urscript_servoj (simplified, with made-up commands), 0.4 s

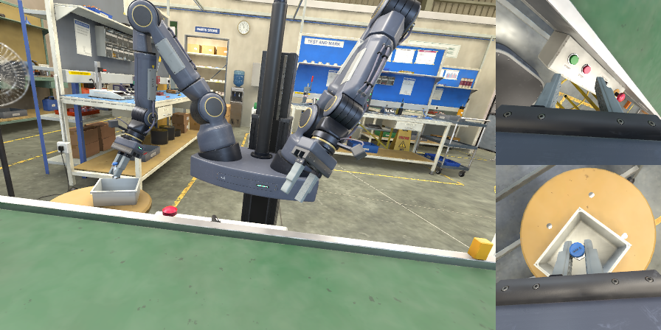R joints 42 22 -29 139 122 34 7, 268 -439 755, 53 -14 -83, -25 -97 0, 17. L joints 25 7 19 140 10 9 31, 359 172 858, 40 -34 -85, 65 -55 53, 50. Torso joints 435. Camera 908 201 1089, -92 -25 -31, -29 95 10
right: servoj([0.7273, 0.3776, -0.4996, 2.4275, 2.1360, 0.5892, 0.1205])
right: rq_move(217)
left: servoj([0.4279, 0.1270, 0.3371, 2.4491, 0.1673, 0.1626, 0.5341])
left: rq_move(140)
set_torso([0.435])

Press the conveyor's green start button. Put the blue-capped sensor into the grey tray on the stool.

right: servoj([0.7463, 0.5120, -0.5076, 2.3998, 2.2206, 0.6908, 0.0499])
right: rq_move(255)
left: servoj([0.4272, 0.1269, 0.3367, 2.4490, 0.1668, 0.1628, 0.5350])
